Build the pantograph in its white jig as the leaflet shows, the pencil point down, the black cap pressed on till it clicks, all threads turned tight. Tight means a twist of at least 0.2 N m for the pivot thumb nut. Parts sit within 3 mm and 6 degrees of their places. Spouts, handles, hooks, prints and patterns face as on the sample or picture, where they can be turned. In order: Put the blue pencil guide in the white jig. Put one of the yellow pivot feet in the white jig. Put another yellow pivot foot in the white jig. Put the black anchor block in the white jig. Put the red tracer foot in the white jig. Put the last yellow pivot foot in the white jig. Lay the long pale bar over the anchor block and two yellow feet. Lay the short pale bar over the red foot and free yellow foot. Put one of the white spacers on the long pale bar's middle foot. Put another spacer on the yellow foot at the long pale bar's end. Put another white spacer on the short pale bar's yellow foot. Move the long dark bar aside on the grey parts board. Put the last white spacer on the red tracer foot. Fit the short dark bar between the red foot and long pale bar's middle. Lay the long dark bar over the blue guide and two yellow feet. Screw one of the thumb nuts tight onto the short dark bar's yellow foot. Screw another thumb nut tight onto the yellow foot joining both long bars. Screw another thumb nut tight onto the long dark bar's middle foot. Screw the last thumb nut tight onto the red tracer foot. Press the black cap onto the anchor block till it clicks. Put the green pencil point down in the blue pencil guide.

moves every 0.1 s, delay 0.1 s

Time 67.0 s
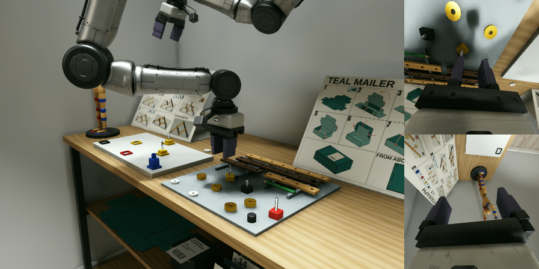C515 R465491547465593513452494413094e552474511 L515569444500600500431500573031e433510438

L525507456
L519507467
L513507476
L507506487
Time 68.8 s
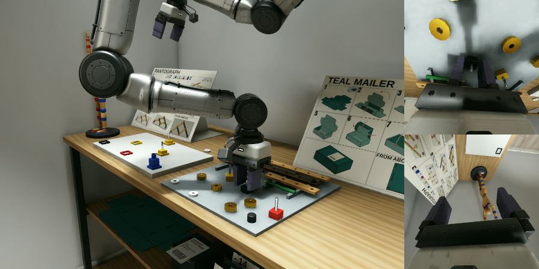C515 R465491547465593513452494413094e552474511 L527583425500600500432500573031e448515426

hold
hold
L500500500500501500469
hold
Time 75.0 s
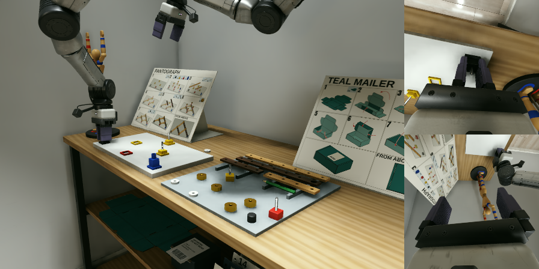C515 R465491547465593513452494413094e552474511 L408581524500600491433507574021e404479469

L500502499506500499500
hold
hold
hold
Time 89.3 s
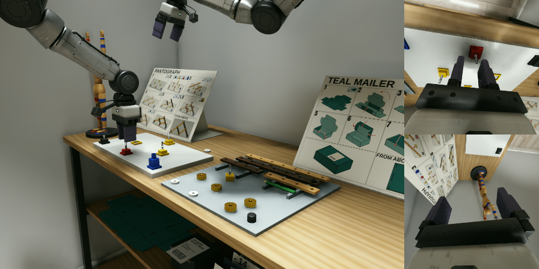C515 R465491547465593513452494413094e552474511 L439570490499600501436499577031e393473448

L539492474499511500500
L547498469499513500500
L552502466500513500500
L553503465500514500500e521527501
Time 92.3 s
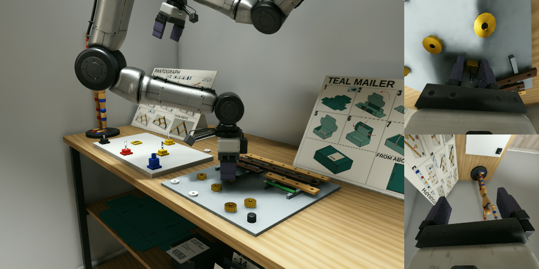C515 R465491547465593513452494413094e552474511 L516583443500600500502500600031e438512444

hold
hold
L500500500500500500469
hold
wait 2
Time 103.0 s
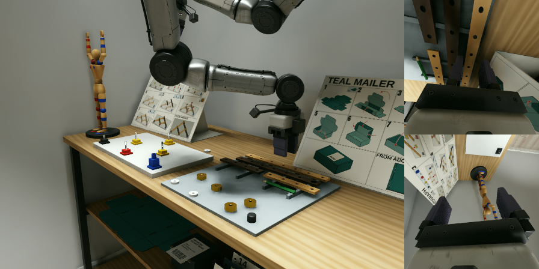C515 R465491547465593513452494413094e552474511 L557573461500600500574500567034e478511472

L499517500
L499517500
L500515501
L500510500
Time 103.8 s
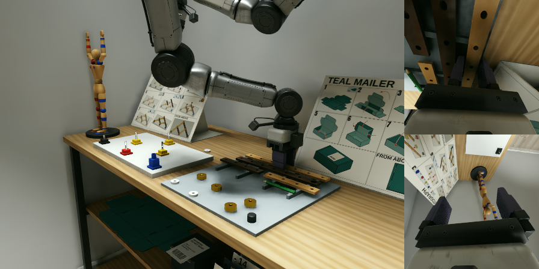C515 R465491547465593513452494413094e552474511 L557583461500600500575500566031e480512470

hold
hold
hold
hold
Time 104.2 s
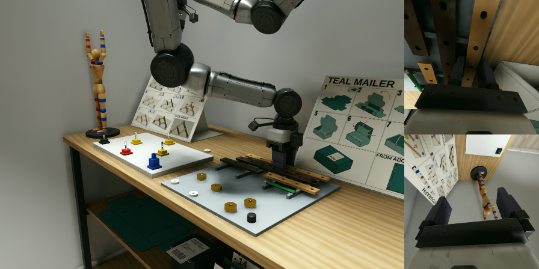C515 R465491547465593513452494413094e552474511 L557583461501600500575500566031e479512470

hold
hold
hold
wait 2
L500497500
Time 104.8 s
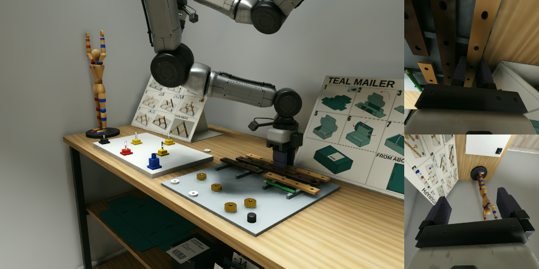C515 R465491547465593513452494413094e552474511 L557583461500600500575500566024e479512470

L500492500
L499485500
L498480501500499500500
L492477505500498501500
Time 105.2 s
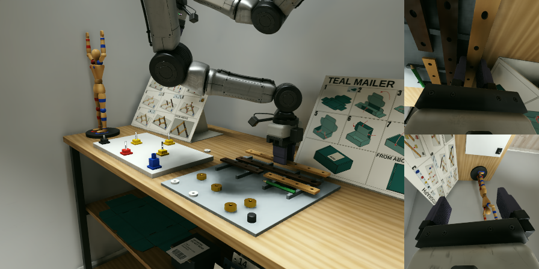C515 R465491547465593513452494413094e552474511 L556578461501600500575500566024e478511470

L484476510500497501500
L471481516500495500500
L461486521500493500500
L451492527500490500500
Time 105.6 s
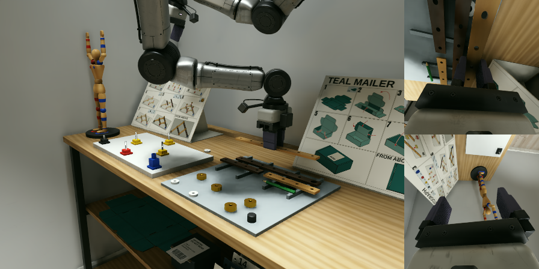C515 R465491547465593513452494413094e552474511 L547569466500600500571500571024e469510474

L445497531500489500500e445486510
L441499533500489500500
L441498533500489500500
L442498532500489500500
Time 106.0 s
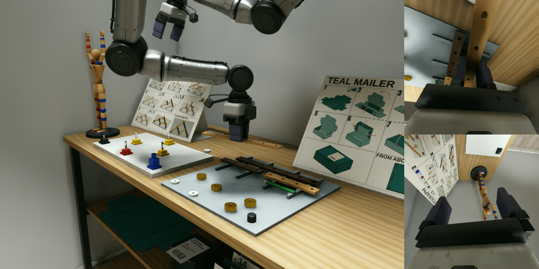C515 R465491547465593513452494413094e552474511 L523567478500600500558500581024e446504477

L443499532500489500500
L442499533500488501500
L441499533500488501500
L442498533500489500500
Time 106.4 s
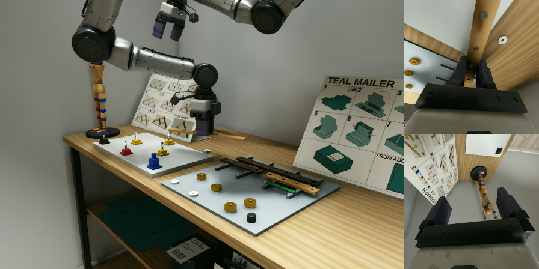C515 R465491547465593513452494413094e552474511 L497567492500600500543500590024e425494475

L442498533500489500500
L442498533500489500500
L442499532500489500500
L442498532500489500500
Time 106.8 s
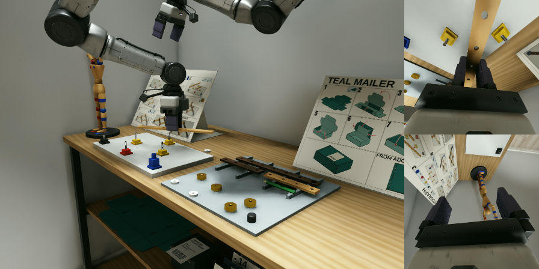C515 R465491547465593513452494413094e552474511 L472566505500600500528500596024e409483472

L443498532500489501500
L447501530500490501500
L454503526501491500500e491486500
L465505520501493500500
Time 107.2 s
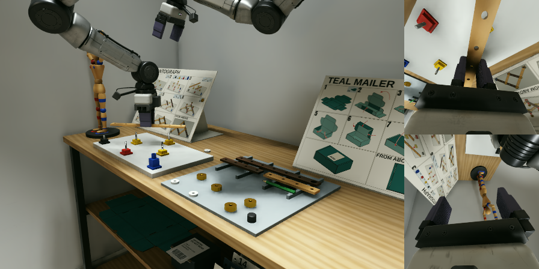C515 R465491547465593513452494413094e552474511 L448566517500600500512500599024e401475469

L474505514500495500500
L486506508500497500500
L494505503
hold
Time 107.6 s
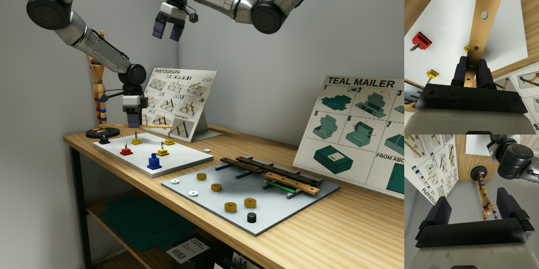C515 R465491547465593513452494413094e552474511 L438568522500600500506500600024e399472469

hold
hold
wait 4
L500502500
L500504500
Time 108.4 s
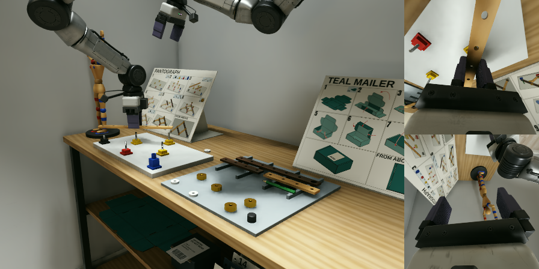C515 R465491547465593513452494413094e552474511 L438568522500600500506500600024e400473469

L501506500
L501507500500499500500
L500507500
L500507500
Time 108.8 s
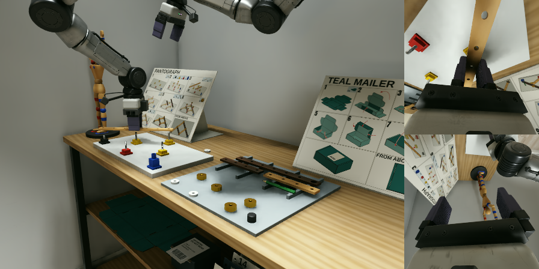C515 R465491547465593513452494413094e552474511 L438571522500600500505500600024e401474470

L500507500
L500509500
L500511500
L500511500
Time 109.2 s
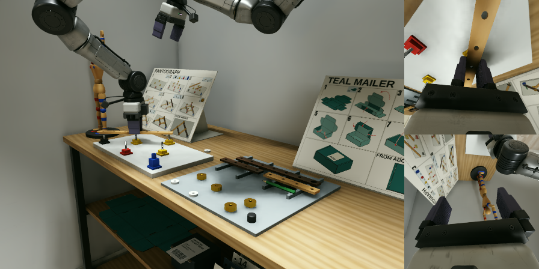C515 R465491547465593513452494413094e552474511 L438574522500600500505500600024e402476470

L500510500
L500509500
L500506500
hold
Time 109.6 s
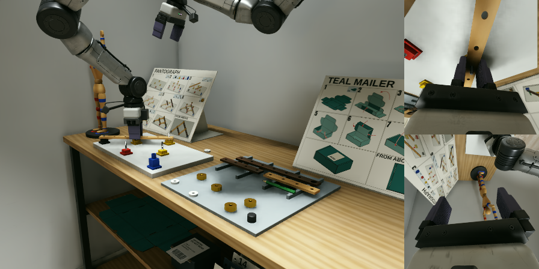C515 R465491547465593513452494413094e552474511 L438579522500600500505500600024e405478471

hold
hold
hold
L500500500500500500510
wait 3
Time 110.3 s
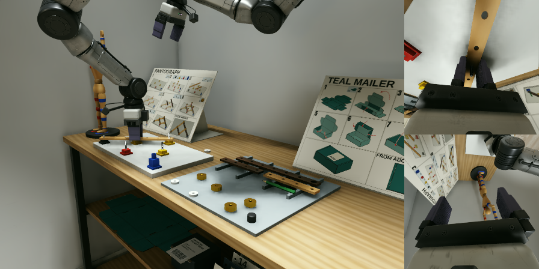C515 R465491547465593513452494413094e552474511 L438579522500600500505500600027e405479471

hold
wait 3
L500497500
L500493500
L501488499
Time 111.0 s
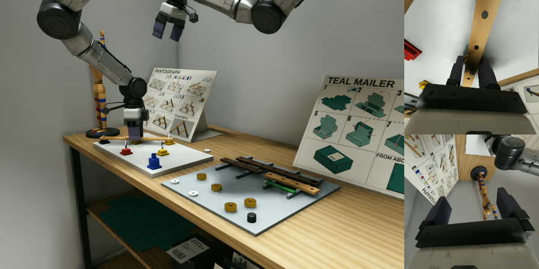C515 R465491547465593513452494413094e552474511 L438578522500600500505500600034e405478471

L504483497500501500500
L511481491500503500500
L519482484500504500497
L530487475500506500500
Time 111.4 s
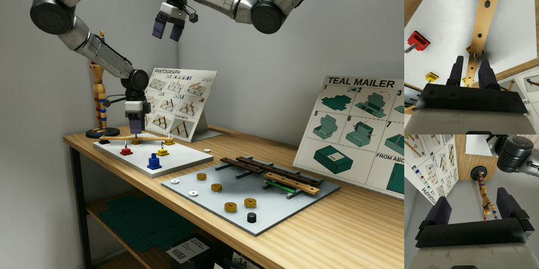C515 R464491547465593513452494413094e552474511 L441571520500600501508499600034e402475469

L538492468499507500500
L545497463499509500500
L549500460500510500500
L551501458500510499500
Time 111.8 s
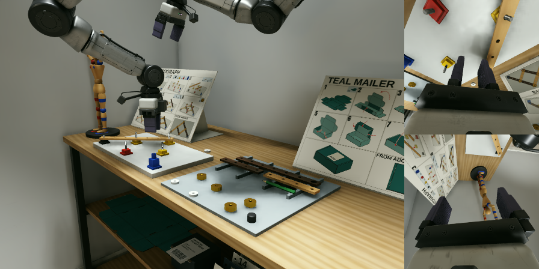C515 R465491547465593513452494413094e552474511 L459568506500600500520500598031e402477467

L550501458500510499500e517520501
L549500459500510500500
L550500459500510500500
L550501458500510500500
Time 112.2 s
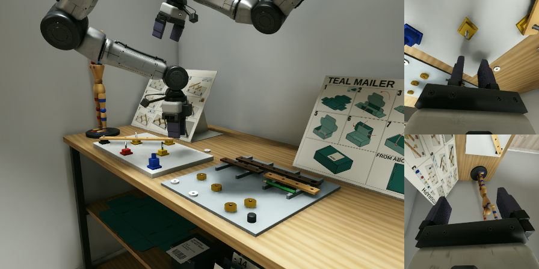C515 R465491547465593513452494413094e552474511 L481568489500600500534499594031e409486467

L550501457499510500500
L550501458499510500500
L550500459500510500500
L550500458500510500500
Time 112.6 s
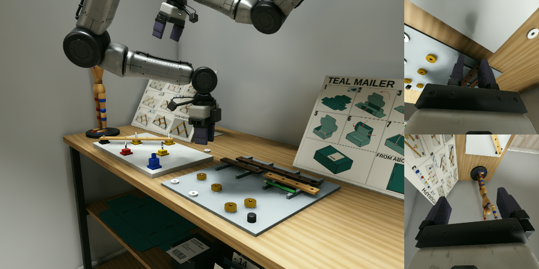C515 R465491547465593513452494413094e552474511 L503569471500600500548500588031e423498467

L550501458500510500500
L550501459500510500500
L550500459500510500500
L549500459500510500500e552517489
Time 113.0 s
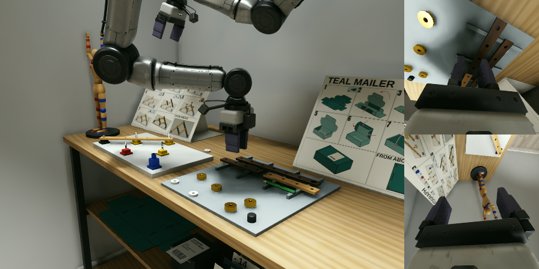C515 R465491547465593513452494413094e552474511 L526569454500600500560500580031e443509464

L549501459500510500500e553514488
L545503463500509500500
L538504467499507500500
L529506475499506500500
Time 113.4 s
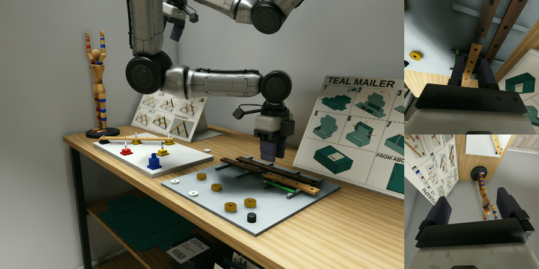C515 R465491547465593513452494413094e552474511 L546570438500600500571500571031e465515459

L520506483500504500500
L511506491500502499500
L504505496
hold
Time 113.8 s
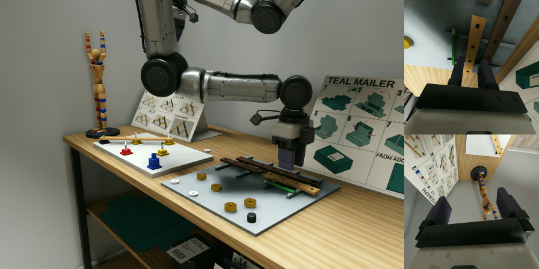C515 R465491547465593513452494413094e552474511 L554572432500600500574500567031e476517454

L500501500500500500500
hold
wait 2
L500503501
L500508500
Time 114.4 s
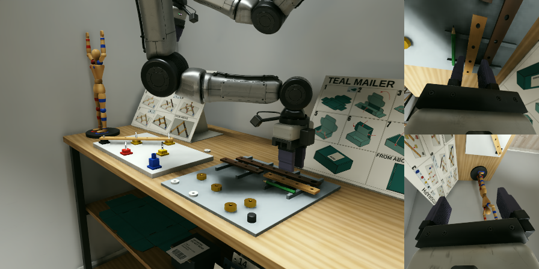C515 R465491547465593513452494413094e552474511 L554573432500600500574500567031e476517454

L500513500
L500517499
L500517500
L500515500
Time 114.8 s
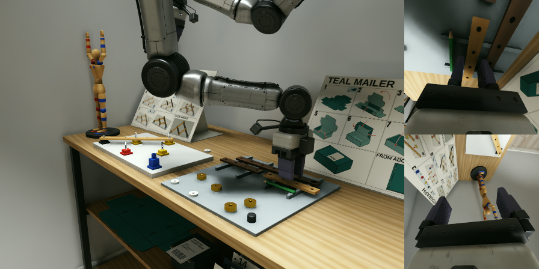C515 R465491547465593513452494413094e552474511 L554579432500600500574500567031e477517453

L500510500
L500505500500501500500
L500502500
hold
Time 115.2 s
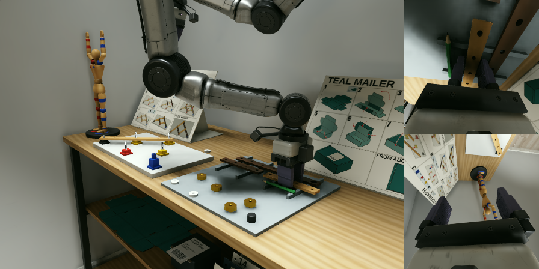C515 R465491547465593513452494413094e552474511 L554583432500600500575500566031e477517452

hold
L500499500500500500470
hold
L500500500
hold
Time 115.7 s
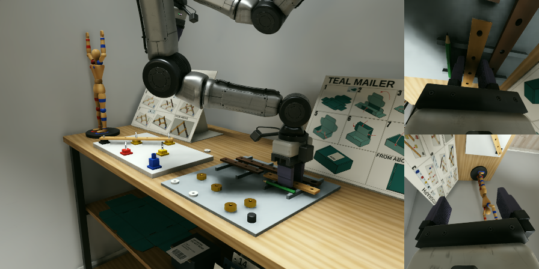C515 R465491547465593513452494413094e552474511 L554583432500600500575500566030e478517452

hold
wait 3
L500497500
L500493500
L499486501
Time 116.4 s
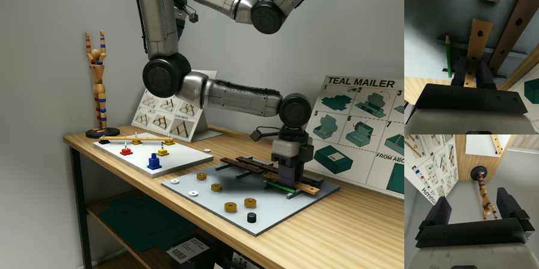C515 R465491547465593513452494413094e552474511 L554582432500600500575500566024e477517452

L498480502500499500500
L492476505500498500500
L484476510500496500500
L473480517500494500500
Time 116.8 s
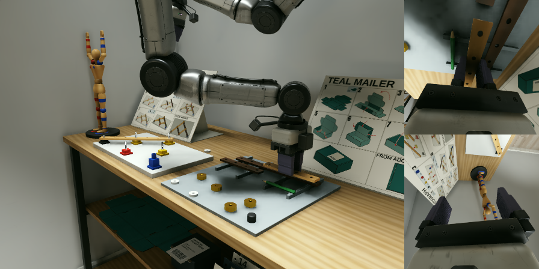C515 R465491547465593513452494413094e552474511 L553574433500600500574500567024e474517454

L463486523500492501500
L453492529500490501500e451490516
L446496534500488500500
L443498536500487500500
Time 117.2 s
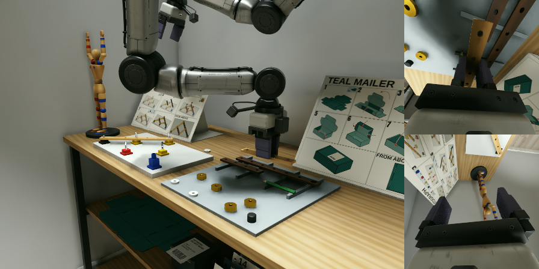C515 R465491547465593513452494413094e552474511 L538567441500600500566500575024e458514459

L443499536500487500500
L444499535500487500500
L444498535500487500500
L443498536500487500500
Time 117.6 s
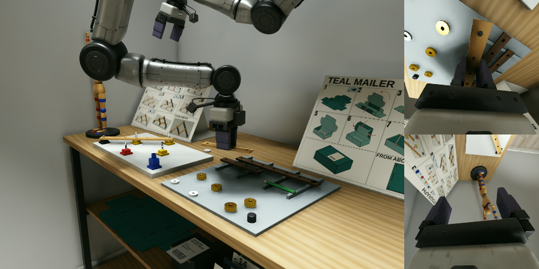C515 R465491547465593513452494413094e552474511 L513567456500600500550500587024e432505461

L443498536500487500500
L443498536501488501500
L444498535501488501500
L444499535500487500500e465465499
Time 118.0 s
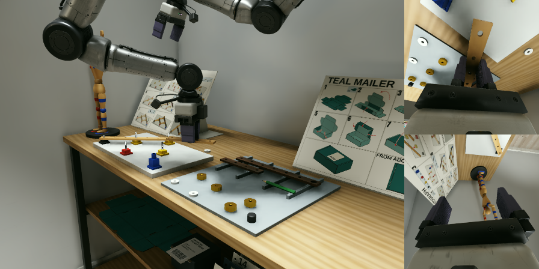C515 R465491547465593513452494413094e552474511 L487566471500600500532500595024e411491460

L445499535500487500500
L449500533500488500500
L455502528500490500500
L465505521500493500500
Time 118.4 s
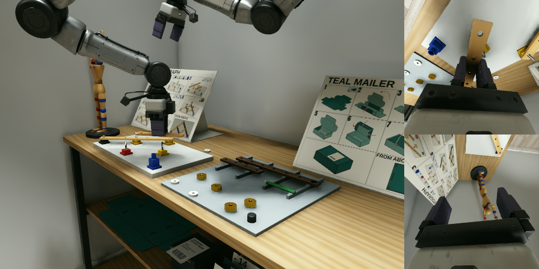C515 R464491547465593513452494413094e552474511 L463565485500600500514500599024e398477459

L475506515500495500500
L487506509500497500500
L495505504500498501500
L499503501
